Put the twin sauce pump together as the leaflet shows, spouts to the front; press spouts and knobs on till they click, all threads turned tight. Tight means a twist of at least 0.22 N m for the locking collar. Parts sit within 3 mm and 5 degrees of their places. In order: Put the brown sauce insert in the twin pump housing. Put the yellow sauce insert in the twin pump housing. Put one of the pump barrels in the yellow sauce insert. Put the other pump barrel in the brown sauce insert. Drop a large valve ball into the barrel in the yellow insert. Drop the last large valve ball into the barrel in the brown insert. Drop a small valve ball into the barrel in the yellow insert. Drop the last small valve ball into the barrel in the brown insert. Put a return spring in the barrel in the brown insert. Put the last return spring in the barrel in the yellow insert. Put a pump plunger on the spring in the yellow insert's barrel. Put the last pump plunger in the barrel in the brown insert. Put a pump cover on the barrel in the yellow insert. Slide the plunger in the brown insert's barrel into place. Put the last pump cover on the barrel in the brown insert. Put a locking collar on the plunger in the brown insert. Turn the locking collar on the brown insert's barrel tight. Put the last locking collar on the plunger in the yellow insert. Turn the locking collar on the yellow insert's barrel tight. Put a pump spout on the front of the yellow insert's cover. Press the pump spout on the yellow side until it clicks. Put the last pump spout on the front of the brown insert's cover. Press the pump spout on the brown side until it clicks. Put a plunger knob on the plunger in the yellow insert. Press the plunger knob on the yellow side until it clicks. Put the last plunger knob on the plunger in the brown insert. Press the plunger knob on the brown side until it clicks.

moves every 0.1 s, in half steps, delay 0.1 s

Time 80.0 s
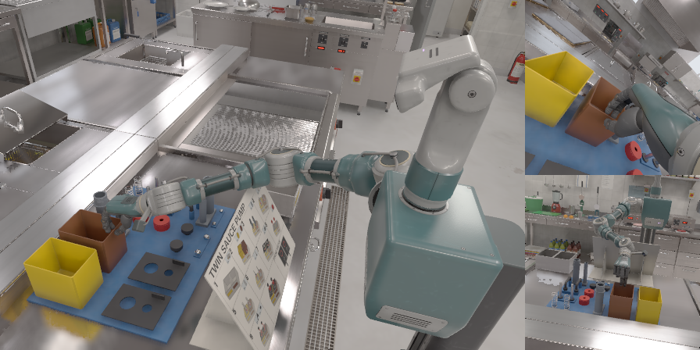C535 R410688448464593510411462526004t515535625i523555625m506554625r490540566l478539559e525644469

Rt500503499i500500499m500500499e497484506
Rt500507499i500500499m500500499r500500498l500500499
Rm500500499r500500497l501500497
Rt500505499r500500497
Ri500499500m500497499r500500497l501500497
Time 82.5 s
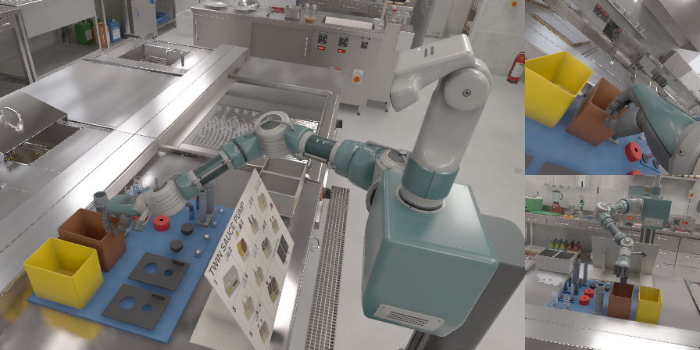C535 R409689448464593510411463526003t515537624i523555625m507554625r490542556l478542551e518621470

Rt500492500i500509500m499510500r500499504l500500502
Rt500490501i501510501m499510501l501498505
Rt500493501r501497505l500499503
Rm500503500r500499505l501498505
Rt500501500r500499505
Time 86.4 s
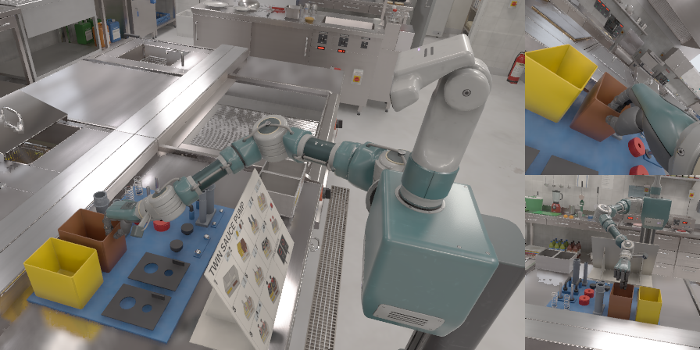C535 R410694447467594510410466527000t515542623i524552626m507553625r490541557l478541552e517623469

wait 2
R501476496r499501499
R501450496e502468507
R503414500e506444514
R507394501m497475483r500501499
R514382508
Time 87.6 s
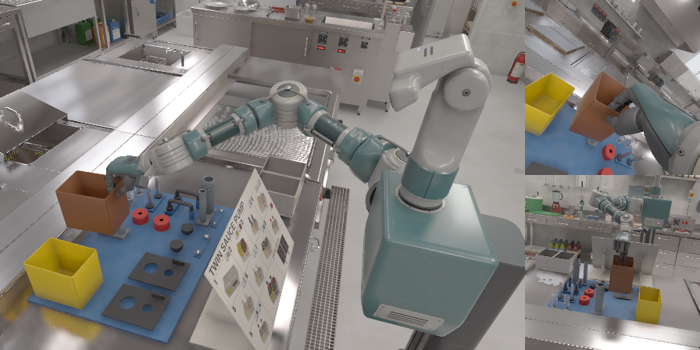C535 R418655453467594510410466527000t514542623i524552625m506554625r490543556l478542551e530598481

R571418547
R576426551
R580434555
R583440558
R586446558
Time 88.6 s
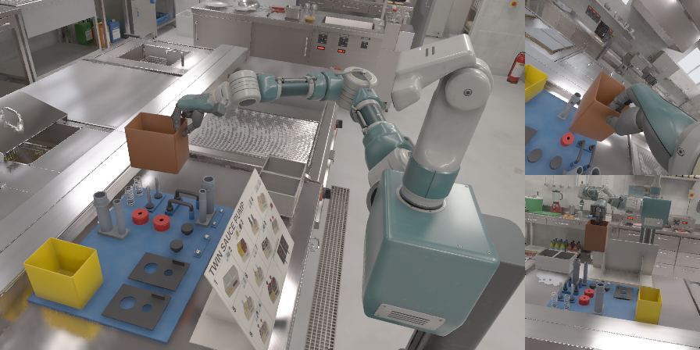C535 R457626481467594510410465527000t514542623i524551625m506554625r490543556l478542551e573597497

R596478565
R597484563
R597488563m497474482
R597490563
R597494563e572564478
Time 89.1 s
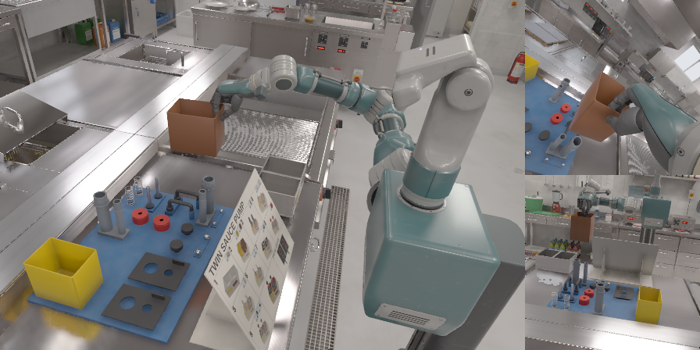C535 R484622500468594510410466527000t514542623i524551625m507554625r490543556l478542551e601613495

R597500566499500499500
R596506565
R596510565
R597516563
R597518563e546552467
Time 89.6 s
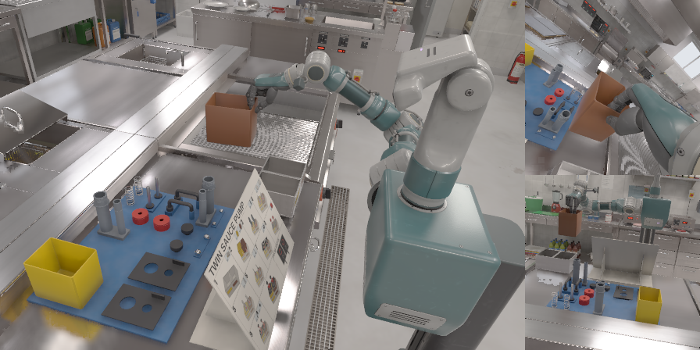C535 R506623515468594510410467527000t514542623i524551625m507554625r490543556l478542551e614625490

R596524562e538550467
R593528562e533544468
R590538559e529536470
R589546558e525536471
R584552557
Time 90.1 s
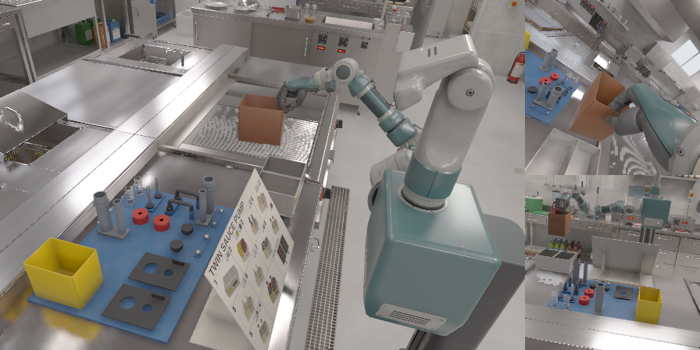C535 R530631532468594509410467527000t514542623i524551625m507553625r490543556l478542551e624636482

R580560552
R573572548
R564582543e510530479
R551590533e504534479
R537592522e501532482
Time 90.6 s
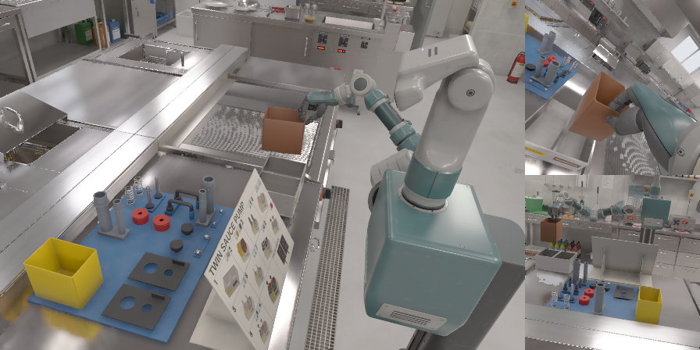C535 R550648546468594510410467527000t514542623i524551625m507554625r490543556l478542551e629644475

R520580511e498526484
R510560504t510544468m497474481e496520490
R503532500e496512496
hold
R499498496
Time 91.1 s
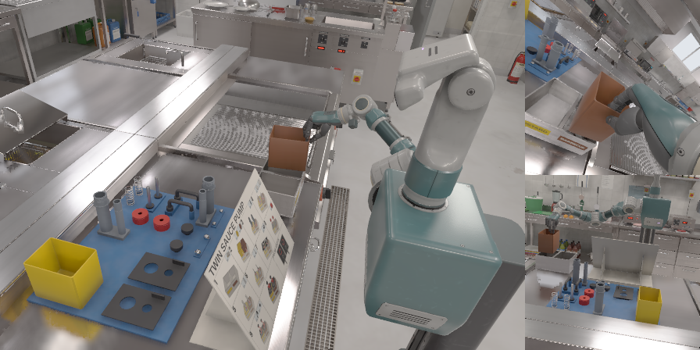C535 R555667549468594510410467527000t514541623i524551625m506553625r490543556l478542551e629650471

hold
R500498497
hold
hold
hold
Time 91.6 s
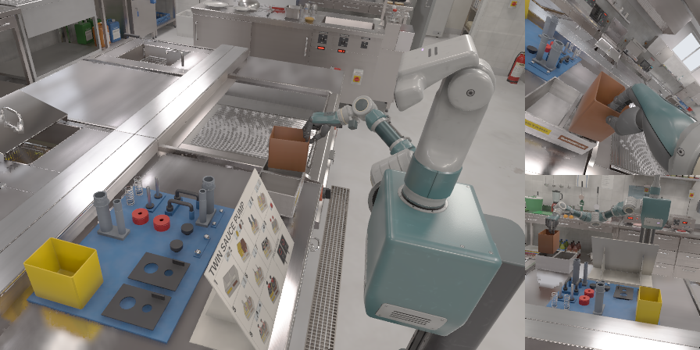C535 R555667549468594510410467527000t514541623i524551625m506553625r490543556l478542551e629650471

hold
hold
R497496497
hold
R497498497
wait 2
R497500494500506503500
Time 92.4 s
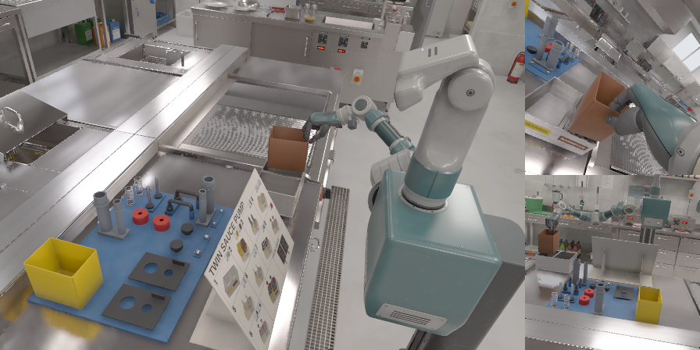C535 R555667549468594510410467527000t514541623i524551625m506553625r490543556l478542551e629650471

R494504492500510506500
R493506490499512507500
R493508490499510507500
R494512494
R499520496
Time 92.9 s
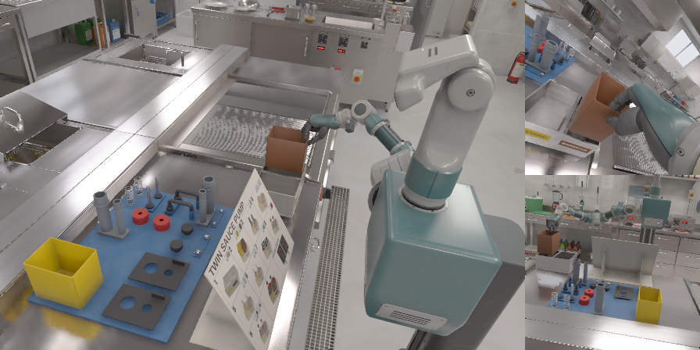C535 R553668548466593511413464534000t514541623i524551625m506553625r490543556l478542551e630652468

R500520497
R500518497501502501500
R500516497
R500516497
R500510497
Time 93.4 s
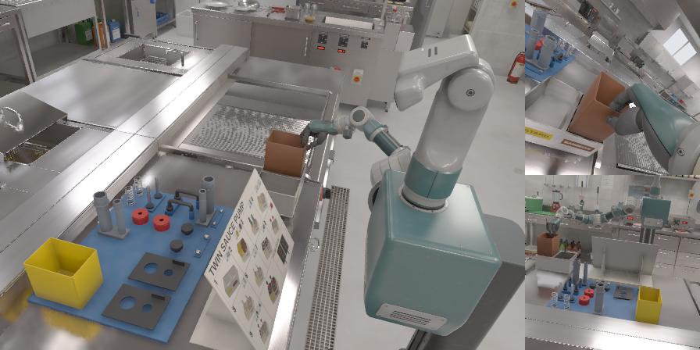C535 R553674548465593512414463535000t514541623i524551625m506553625r490543556l478542551e630654467

R500504497
hold
Rt510544469m497473480
hold
hold
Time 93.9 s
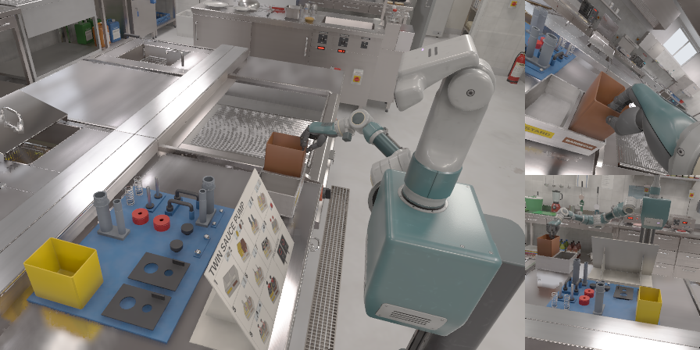C535 R553676548465593512414463535000t514541623i524551625m506553625r490543556l478542551e630655466

R500506497500498500500
R500516497
R500532497
R500544497e486522495
R500552497e483526492
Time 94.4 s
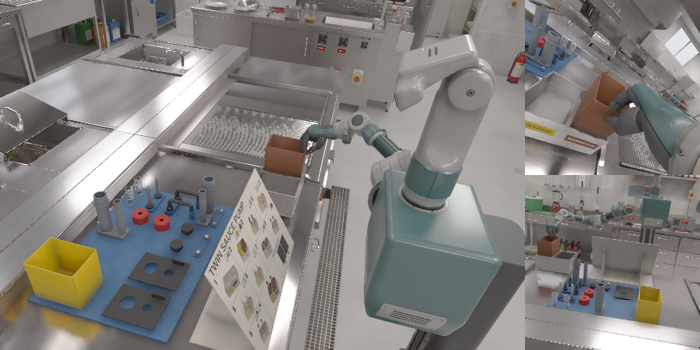C535 R553679548465593511413464534000t515541623i524551625m506553625r490543556l478542551e630656466

R500552497e484524493
R500544497e487518496
R500532497e489514497
R500514497
R500504497
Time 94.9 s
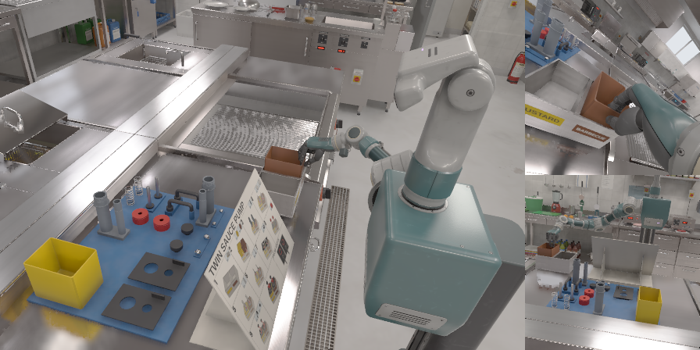C535 R553692548465593511413464534000t515541623i524551625m506553625r490543556l478542551e627661464

R500498497
R500498497
hold
hold
R499504496
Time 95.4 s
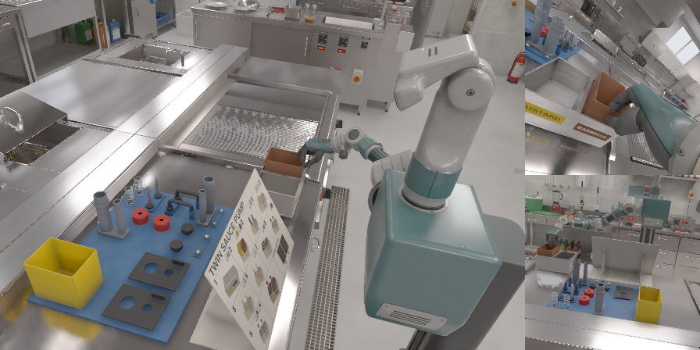C535 R553692548465593511413464534000t515541623i524551625m506553625r490543556l478542551e627661464

R499512496t507535480i494479490m498479486
R499512496501498501500t502513495i498493497m499492496
Rt500499500i500501500m500501500
Rt500499500
Rt500499500i500502500m500502500
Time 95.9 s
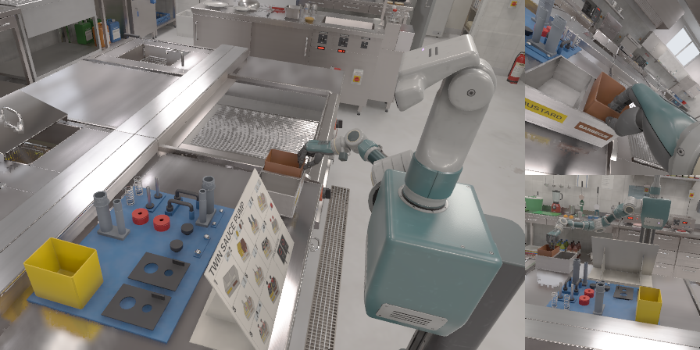C535 R553694548465593512413463533000t514539623i524553626m506555626r490543556l478542551e626662463

Rt500499500m500502500
Rt501495500i500507499m500505499r500499501l500499501
Rt501488500i500512499m500509499r500499502
Rt501489501i500510500m500508500r500500505l501498505
Rt500494501r500499504l501499504
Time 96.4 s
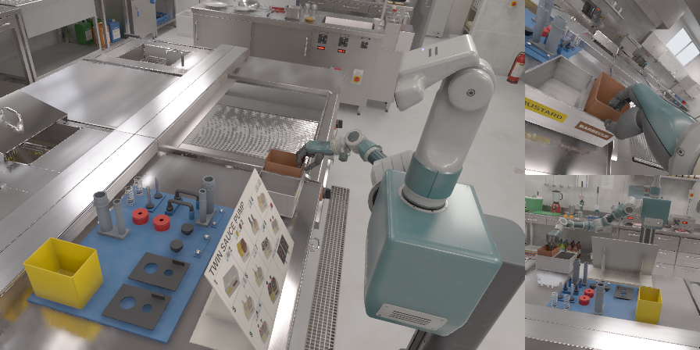C535 R553694548465593512413463533016t515531624i524562625m506563625r490542557l478541552e626662463

Rr500499507l501498504
Rt500501500l501498503
Rr500499504l501499503
Rr500500502
hold
R499494499l500501501
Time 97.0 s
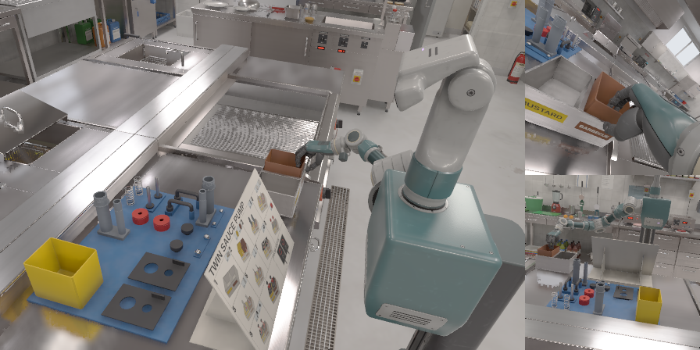C535 R553694548465593512413463533022t515528624i524566625m506565625r490540566l479538558e626662463

R499476499
R497450497
R496418493
R489396489
R473386476e510464521
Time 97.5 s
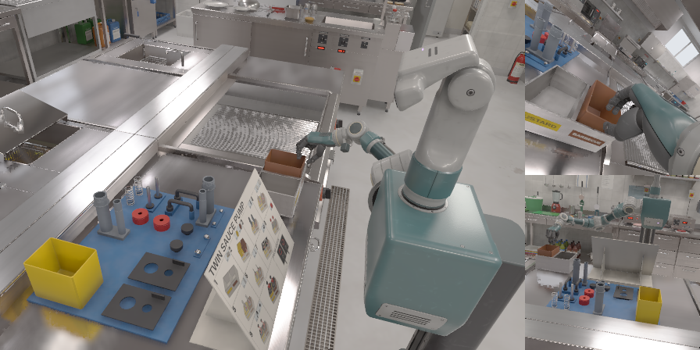C535 R552682548465593512413463533022t515528624i524566625m506565625r490541566l479539559e628659465

R460390464e505468521
R444400451e502470521
R434412442499498499500e499470524
R425424433e493470527
R420432431500498500500e489470528
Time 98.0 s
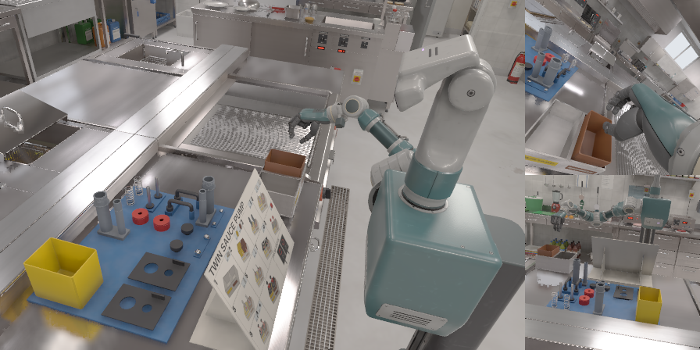C535 R540657537466593511413464533022t515528624i524566625m506565625r490541566l479539559e631650469

R415442426e482474530
R414450422500498500500e476474533
R412456421e472470537
R411462419500498500500e465462542
R410468418500498500500e461460543
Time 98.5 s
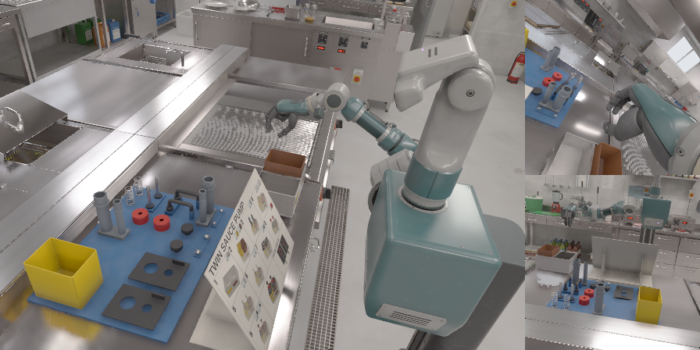C535 R519643519466593511412464532022t515528624i524566625m506565625r490541566l479539559e626643477

R410472418500498500500e453452546
R408476417500498500500e446444548
R408480417e439438546
R408484417500498500500
R408486417
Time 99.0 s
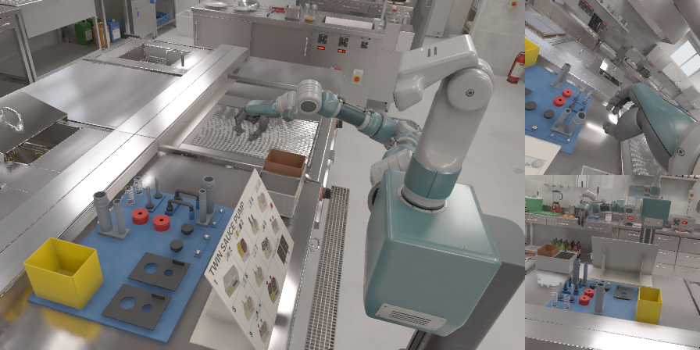C535 R496637498466594511412465531022t515528624i524566625m506565625r490541566l479539559e613629489

R410492415500498500500
R408494414
R408498414499498501500
R408500414499498501500
R411504414500498500500
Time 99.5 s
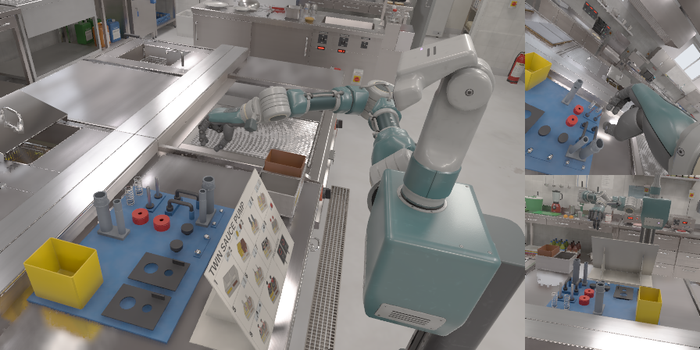C535 R472636478467594510411465529022t515528624i524566625m506565625r490541566l479539559e589604497

R411506414
R411512417501498501500
R411514417
R412520415500498500500
R412522415499498501500e386484451
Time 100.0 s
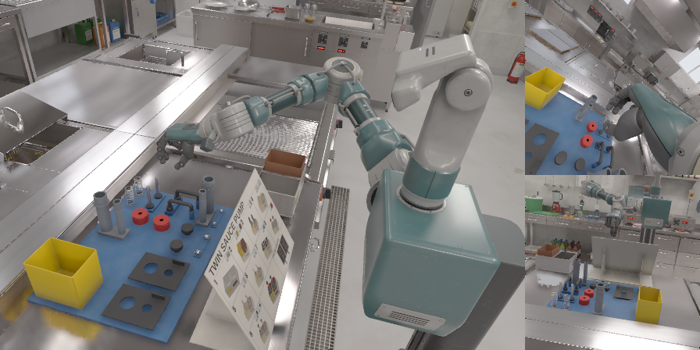C535 R446639455467594510410465528022t515528624i524566625m506565625r490541566l479539559e551588490

R414528417499498501500e390490444
R414532419500498500500e396498438
R415538421
R420544422501498501500
R422552425
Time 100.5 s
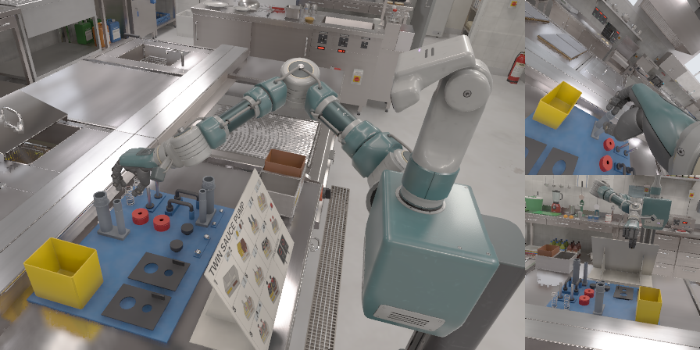C535 R426647437468594510410466527022t515528624i524566625m506565625r490541566l479539559e529588477

R425560428500498500500e418540426
R430574432500498500500e425550425
R437582439e437556427
R451592453e449566437
R464594465e462568447
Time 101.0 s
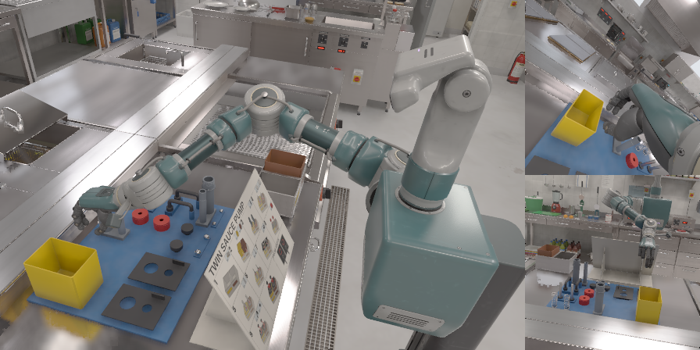C535 R407665420468594509409466525022t515528624i524566625m506565625r490541566l479539559e509599458

R481584479
R493564490
R500534497
R501514499
R501500499500498500500
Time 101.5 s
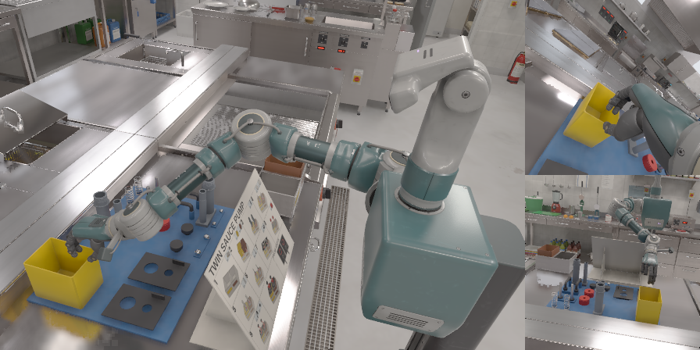C535 R403682417467594510409466525022t515528624i524566625m506565625r490541566l479539559e503612450

R501500496
hold
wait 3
R506498500
hold
R504498499
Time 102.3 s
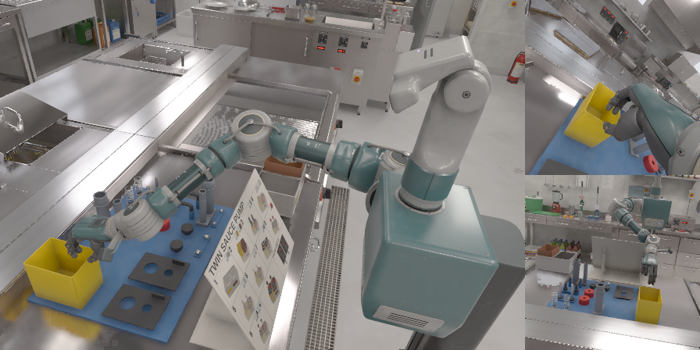C535 R403682417467594509409466525022t515528624i524566625m506565625r490541566l479539559e503612450

hold
hold
R501516499500500503500
R503534500
R503546500e496528487
R501542499
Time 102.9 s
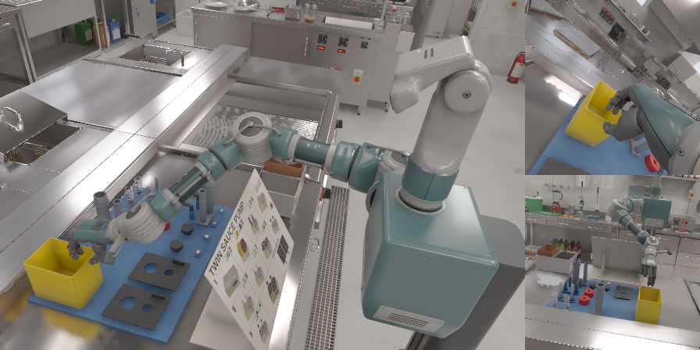C535 R403685417466594509410465525022t515528624i524566625m506565625r490541566l479539559e504615450

R501534496
R504530499
hold
hold
R503498497
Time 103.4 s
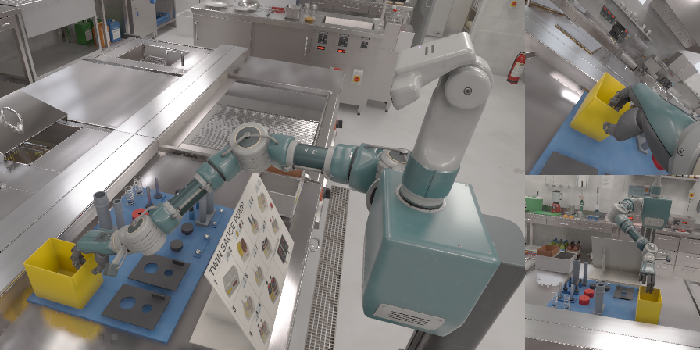C535 R403694417466594509410465525022t515528624i524566625m506565625r490541566l479539559e503619448

Rt500503500i500497500m500497500
Rt500505500i500495500m500495500
Ri500494500m500495500
Rt500504500i500494500m500495500
Rt500504500i500494500m500495500
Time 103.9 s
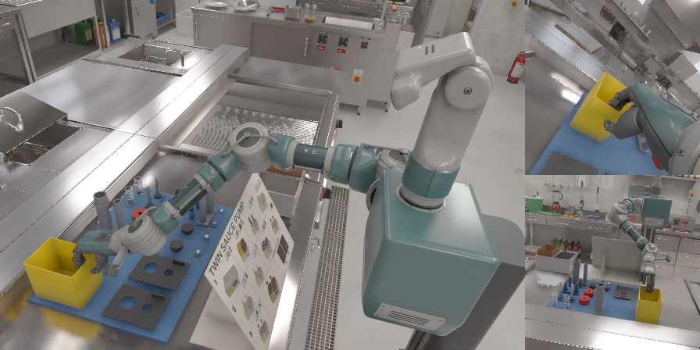C535 R403694417466594509410465525012t515533624i524559626m506560625r490541566l479539559e503620449

Rt500504500i500494500m500495500
Rt500504500i499499500m500495500
Rt500504500i499500499m500500499
Rt500504500m500501499
Rt500504500m500502500
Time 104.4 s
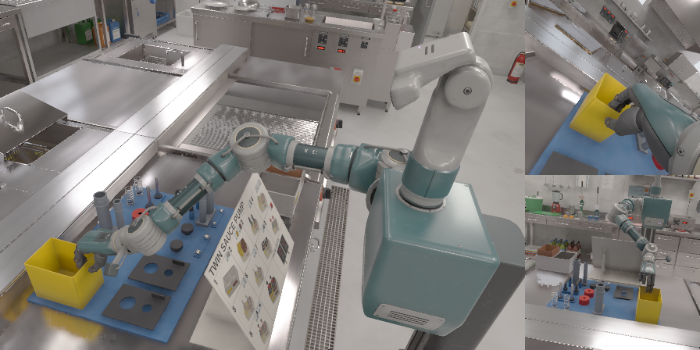C535 R403694417466594509410465525003t515538624i524557625m506556625r490541566l479539559e503619449

Rt500502500m500500501
Rt502519492i498490497m499490496r500500499l500500499
Rt505537478i496480491m498481489r500500497l500500498
Rt508547465i495474486m498475484l501500497
Rt508544466i495474485r500500497
Rt508544467i495473485m496475484r500500497l501501498
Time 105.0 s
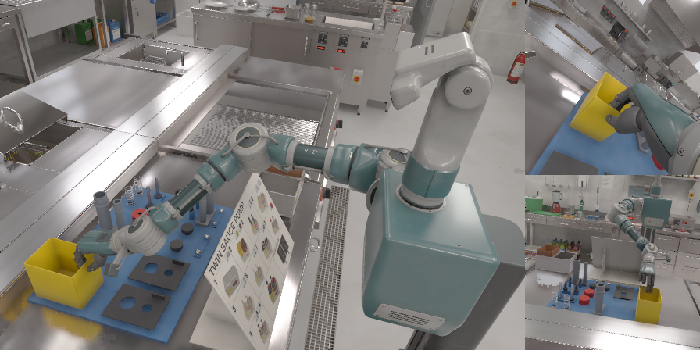C535 R403694417466594509410465525000t516544623i523556625m507556625r490541563l479539557e503620449

Rt508543468l500500498
Rr500500497l500500498
Rl500500498
R500494497r500501497l500501498
R500476497
R501452499
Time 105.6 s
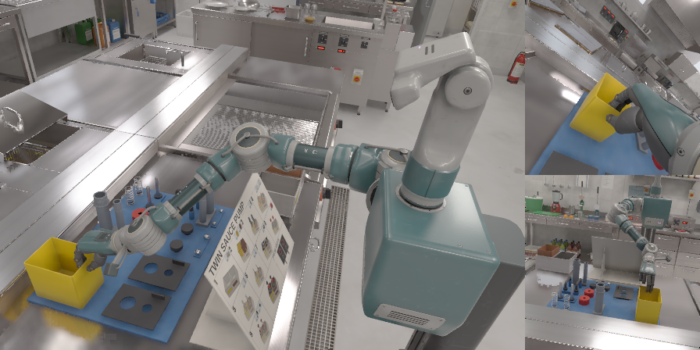C535 R403693417466594509410465525000t516544623i523555625m507555625r490541558l479540553e503619449

R503422503r500501498l500501499
R506402508
R510394524e516430529
R518400542e525430538
R524410562e538438550
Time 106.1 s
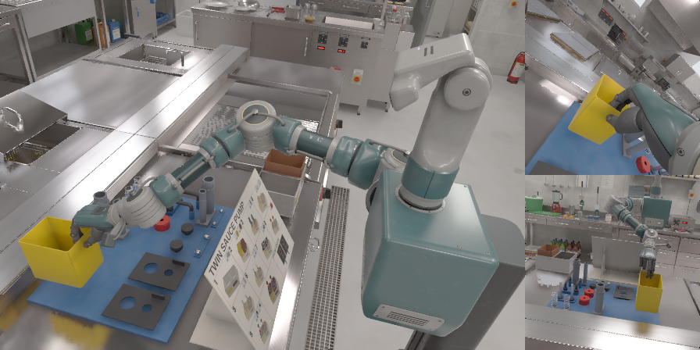C535 R404672421466594509410465525000t516544623i523555625m507556625r490542556l478541552e505608454

R531420574e546452559
R535432584e555458561
R540440586e558464558
R542446588e563470558
R547452590e567476557
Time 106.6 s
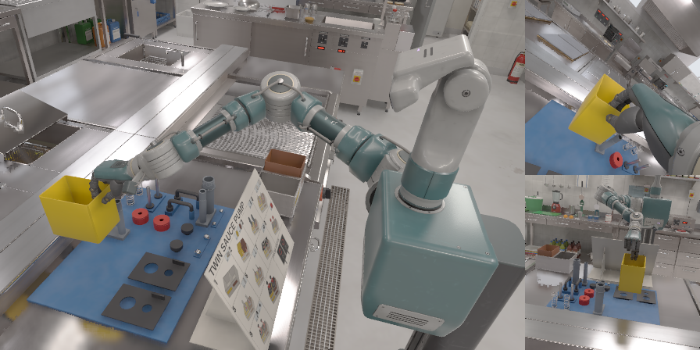C535 R412654441466594509410465525000t516544623i523555625m507555625r490542556l478541552e518594469

R552458590
R555462590
R559466588
R562468588e581494545
R568472585
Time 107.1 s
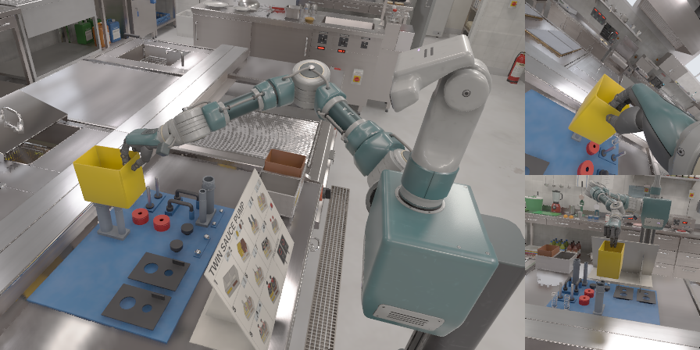C535 R426645465466594509410465525000t516544623i523555625m507555625r490542556l478541552e538590484

R571476582t507543469m497474483r499501499l500501499e588522544
R575480581
R579482579
R583482575
R587486571
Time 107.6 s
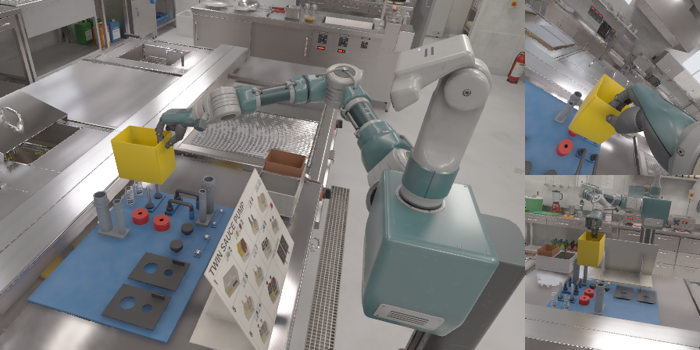C535 R445640486466594509410465525000t515544623i523555625m507555625r490543556l478542551e561594494

R590490565
R593494562
R597496558
R600498555
R603500549
